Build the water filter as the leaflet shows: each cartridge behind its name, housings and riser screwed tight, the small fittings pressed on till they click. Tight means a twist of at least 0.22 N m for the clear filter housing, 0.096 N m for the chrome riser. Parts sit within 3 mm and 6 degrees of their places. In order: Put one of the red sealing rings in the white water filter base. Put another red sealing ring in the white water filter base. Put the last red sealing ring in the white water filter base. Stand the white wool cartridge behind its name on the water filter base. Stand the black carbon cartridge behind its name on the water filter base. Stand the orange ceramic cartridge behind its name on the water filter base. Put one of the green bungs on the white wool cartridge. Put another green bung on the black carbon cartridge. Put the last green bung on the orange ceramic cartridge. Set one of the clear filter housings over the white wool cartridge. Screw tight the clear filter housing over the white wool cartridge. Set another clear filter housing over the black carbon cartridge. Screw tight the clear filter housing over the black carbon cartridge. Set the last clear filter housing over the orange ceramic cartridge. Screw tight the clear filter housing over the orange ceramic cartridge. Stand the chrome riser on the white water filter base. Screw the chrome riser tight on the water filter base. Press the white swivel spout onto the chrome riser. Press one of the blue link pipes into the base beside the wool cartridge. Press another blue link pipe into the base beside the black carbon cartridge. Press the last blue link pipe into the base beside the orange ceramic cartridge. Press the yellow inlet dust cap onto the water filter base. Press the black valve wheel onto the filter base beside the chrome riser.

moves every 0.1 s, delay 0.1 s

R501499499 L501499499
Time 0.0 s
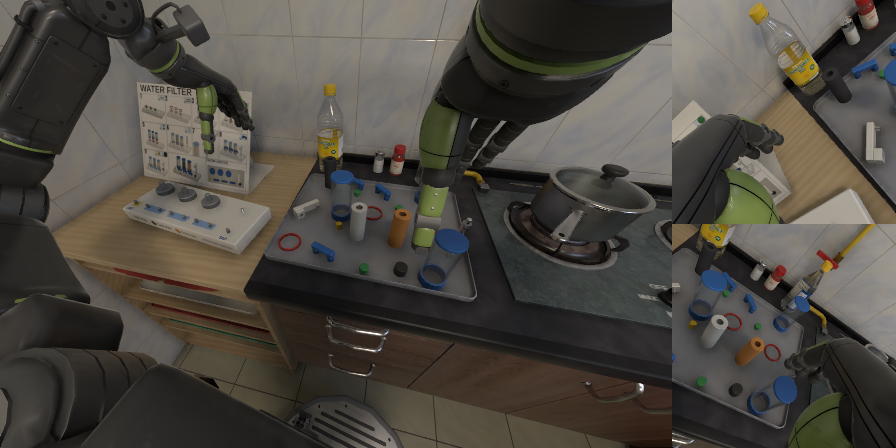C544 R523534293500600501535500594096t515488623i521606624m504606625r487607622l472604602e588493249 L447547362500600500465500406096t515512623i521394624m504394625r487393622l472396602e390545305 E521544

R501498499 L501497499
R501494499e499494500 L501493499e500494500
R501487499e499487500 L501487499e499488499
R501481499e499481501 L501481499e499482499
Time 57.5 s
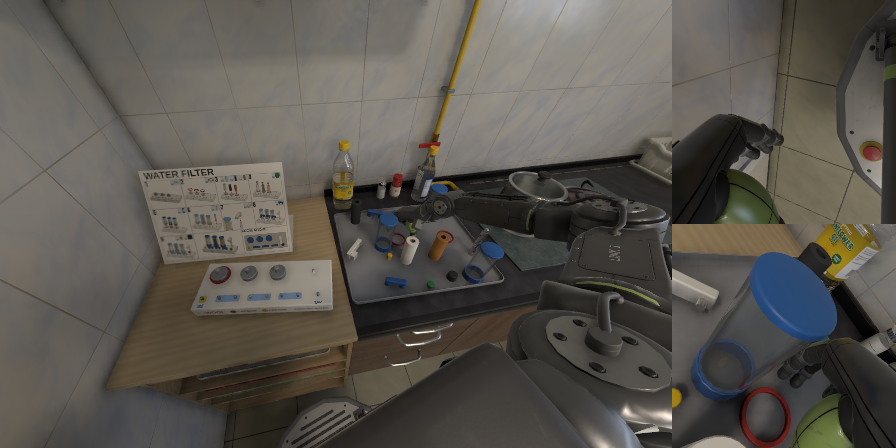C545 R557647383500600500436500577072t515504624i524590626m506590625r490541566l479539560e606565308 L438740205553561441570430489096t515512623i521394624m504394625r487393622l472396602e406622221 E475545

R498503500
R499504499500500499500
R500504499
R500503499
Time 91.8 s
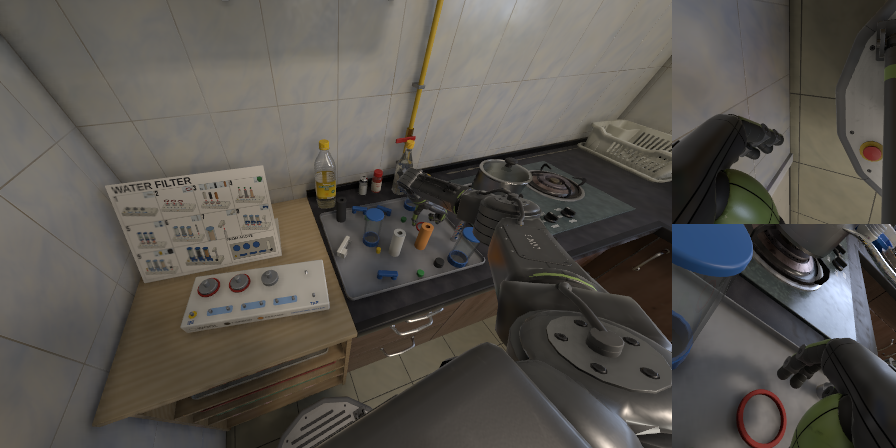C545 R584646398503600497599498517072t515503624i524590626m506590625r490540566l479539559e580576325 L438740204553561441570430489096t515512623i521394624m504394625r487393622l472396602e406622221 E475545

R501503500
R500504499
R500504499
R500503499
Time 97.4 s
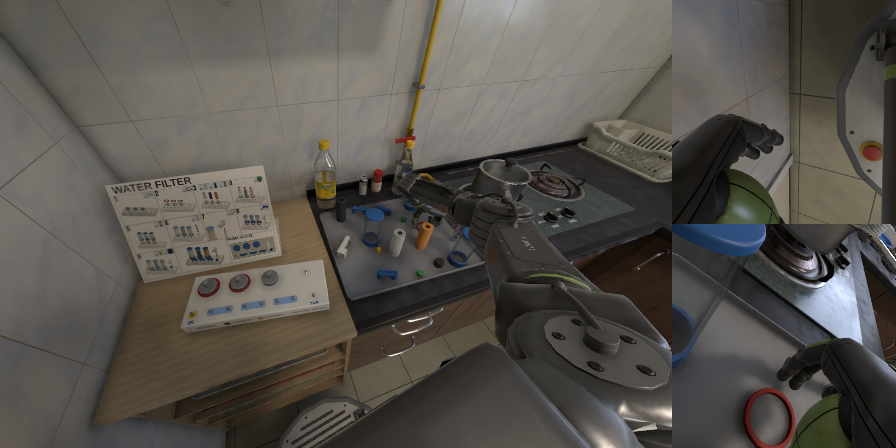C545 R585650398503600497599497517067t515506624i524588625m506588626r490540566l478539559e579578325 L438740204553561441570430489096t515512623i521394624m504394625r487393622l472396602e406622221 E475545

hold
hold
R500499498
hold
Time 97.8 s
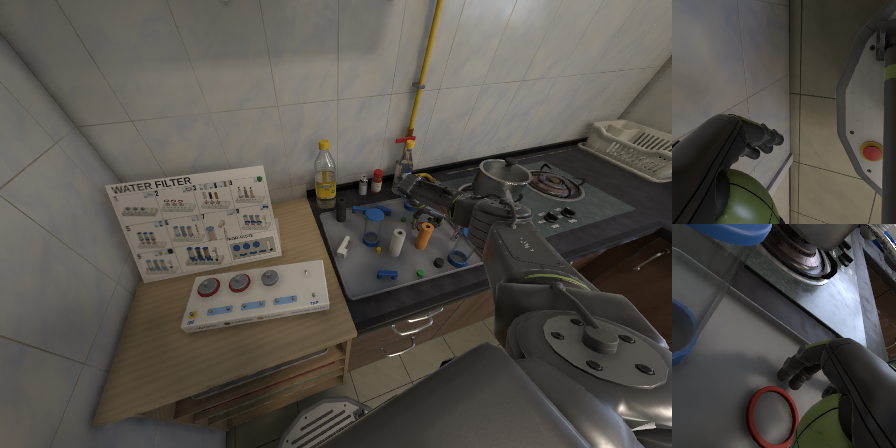C545 R585651398502600497599498517067t515506624i524588625m506588626r490540566l478539559e578579325 L438740204553561441570429489096t515512623i521394624m504394625r487393622l472396602e406622221 E475545

hold
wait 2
R499500499
R500501499
R500502499
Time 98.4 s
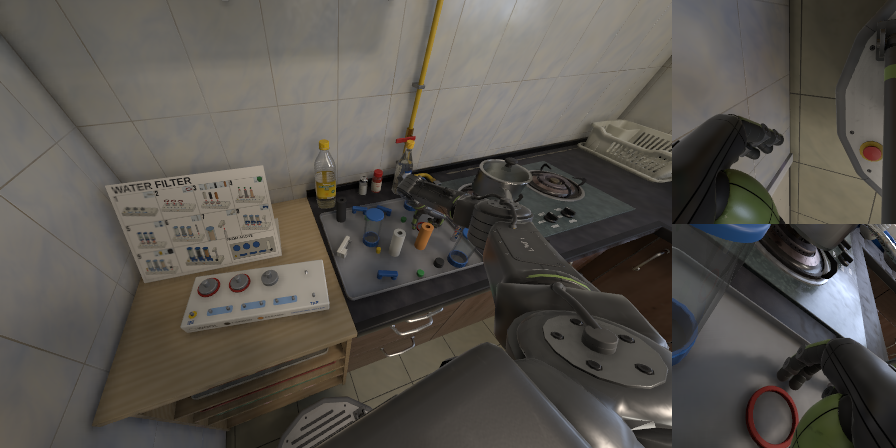C545 R585651398502600497599498516067t515506624i524588625m506588626r490540566l478539559e578579325 L438740204553561441570429489096t515512623i521394624m504394625r487393622l472396602e406622221 E475545

hold
R499502498
hold
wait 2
R500502499499500500500
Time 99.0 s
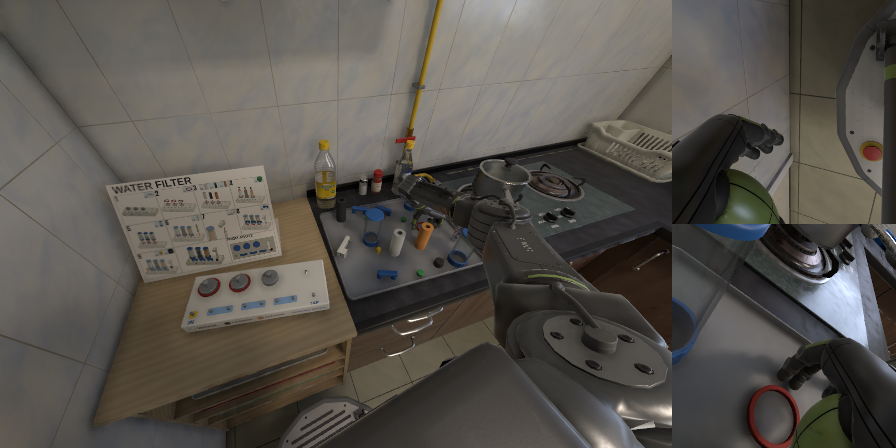C545 R585651398502600497599499516067t515506624i524588625m506588626r490540566l478539559e578579325 L438740205553561441570429489096t515512623i521394624m504394625r487393622l472396602e406622221 E475545

R500502499499500501500
hold
hold
Rm500501500
Rt500499501i500501500
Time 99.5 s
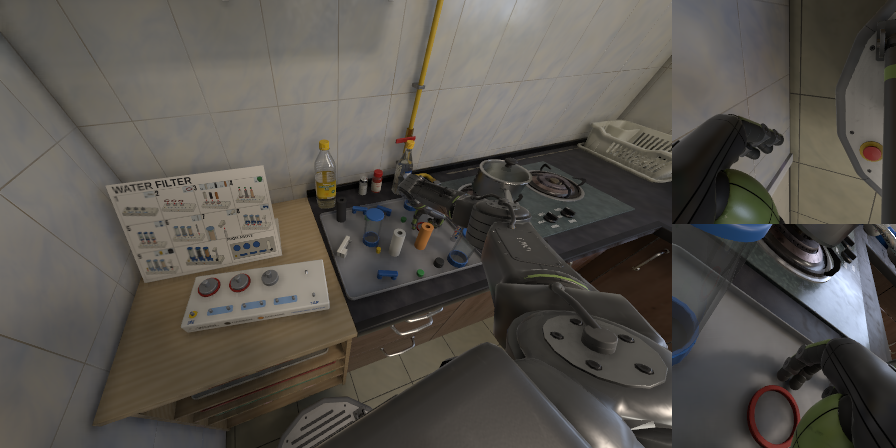C545 R585652398501600497599500516068t515505624i524588625m506588625r490540566l478539559e578579325 L438740205553561441570429489096t515512623i521394624m504394625r487393622l472396602e406622221 E475545

hold
hold
hold
R499502498500500500500
R500502498500500501500
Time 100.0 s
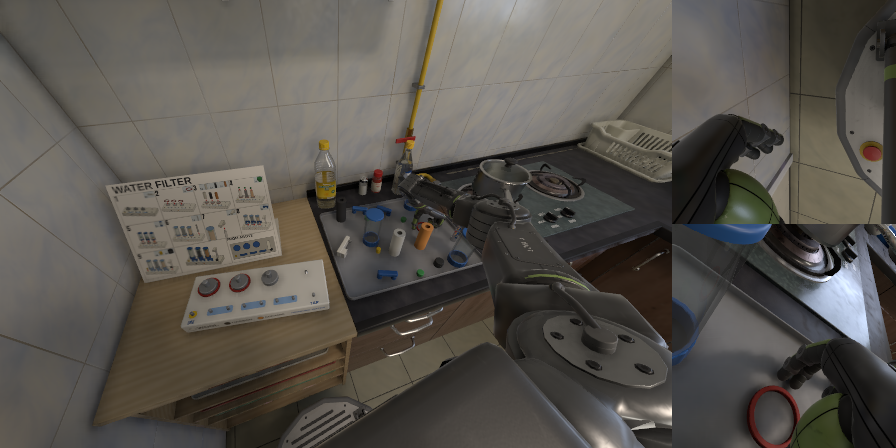C545 R585651398500600497599501516068t515506625i524589625m506589625r490540566l478539559e578579325 L438740205553561441570429489096t515512623i521394624m504394625r487393622l472396602e406622221 E475545

Ri500499500m500499500
Rt500501500i500498500m500498500r500501498l501500499
R499502498499500501500r500500497l501500498
Rr500500497l500500497
Rr500501498
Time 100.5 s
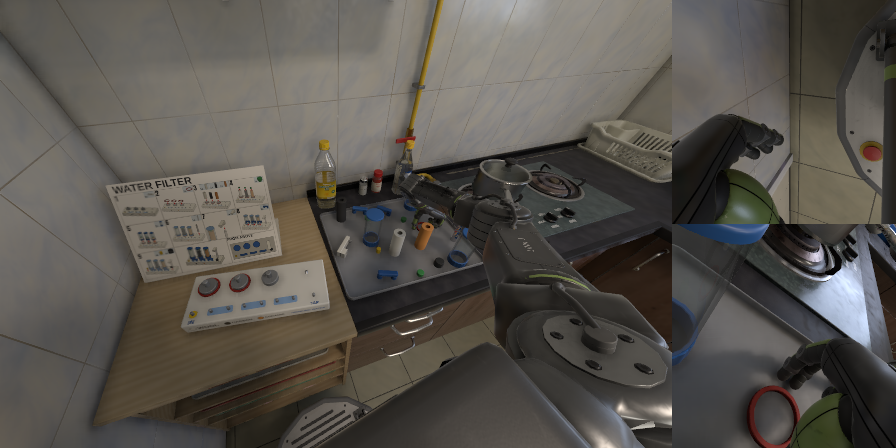C545 R586651398499600497599501516068t515505625i524589625m506588625r490540564l479539558e579579325 L438740205553561441570429489096t515512623i521394624m504394625r487393622l472396602e406622221 E475545

Rr500501498
Ri500498500m500498500
R499501498t500506500i499495501m500496500r500500498l501501499
R499501498500500500500t500508500m500495500r500500497l501501498
Ri499494500l501501498
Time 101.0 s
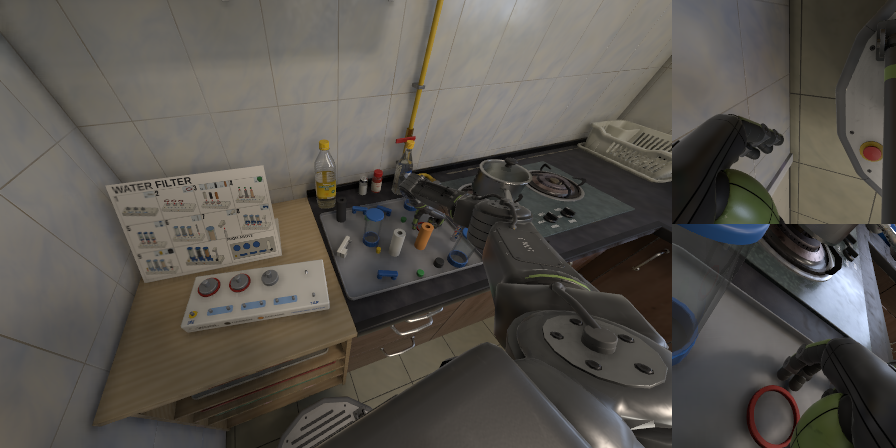C545 R585651398499600497599501516062t515509625i524588626m506584625r490541560l479540555e579579325 L438740205553561441570429489096t515512623i521394624m504394625r487393622l472396602e406622221 E475545

Rt501506499i500493499m500497499r500501497l500501498
R500502498t501507499i500493499m500496499l500500498
Rt501508499i500493500m500495500r500501498l500500498
Rt500505499m500495500l500501499
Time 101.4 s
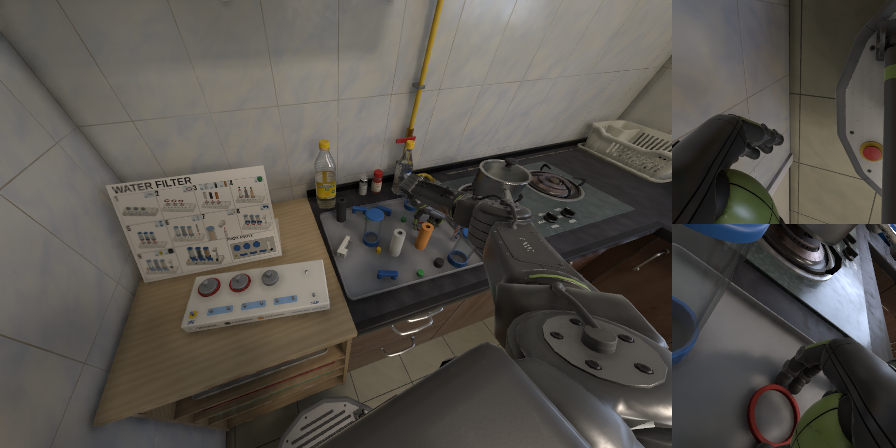C545 R585651398499600497599501516053t515514624i523582625m506581625r490542557l479541552e579579325 L438740205553561441570429489096t515512623i521394624m504394625r487393622l472396602e406622221 E475545

Rt500505500i500494500m500495500
Rt499504500i500494500m500495500r500500501l500500501
Rt500505500i500494500m500495500
R499501498499499500500
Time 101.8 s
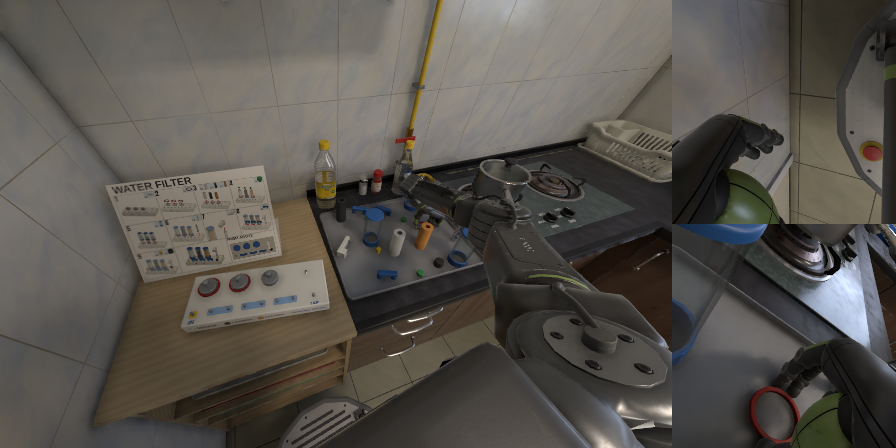C545 R585651398500600497599501516047t516516624i524578625m506577625r490542558l478541552e579579325 L438740205553561441570429489096t515512623i521394624m504394625r487393622l472396602e406622221 E475545

Rt499503500
Rt499502500r500500501l501499501
Rt499501500r500499502l501499502
Rr500499503
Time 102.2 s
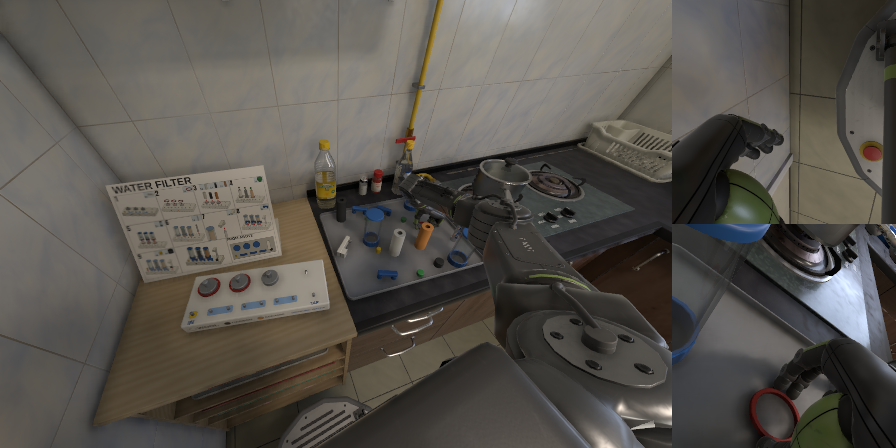C545 R585651398500600497599501517044t516517624i524576625m506575625r490542559l479540554e579579325 L438740205553561441570429489096t515512623i521394624m504394625r487393622l472396602e406622221 E475545

Rl500500502
Rr500500502
Rt499500500r500500502l500499502
R500498499500500500500
R500491499r500499502
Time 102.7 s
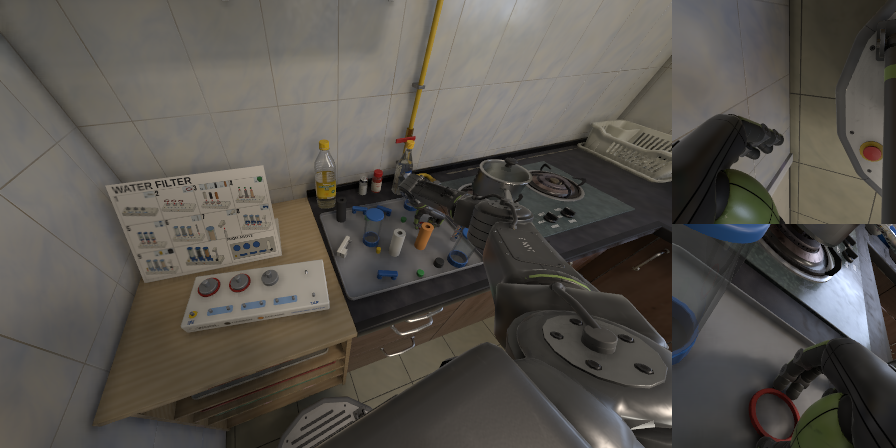C545 R585651398500600497599501517044t515517624i524575625m506575625r490541563l478539557e579579325 L438740205553561441570429489096t515512623i521394624m504394625r487393622l472396602e406622221 E475545

R500481499500499500500l501500501
R498468498500497500500
R497456497500494500500
R494448496500491500500
